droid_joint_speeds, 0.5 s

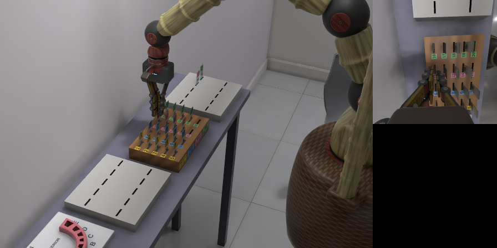R joints -14 29 30 75 0 46 86, 665 154 98, 0 0 -100, -95 -30 0, 5. Torso joints 282. Base. Camera -365 1246 1083, 52 -63 -57, -76 -65 3

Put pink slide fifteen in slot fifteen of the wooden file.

[0.00, -0.01, 0.00, 0.01, 0.00, 0.00, 0.00, 0.88, 0.000, 0.000, 0.000, 0.000]
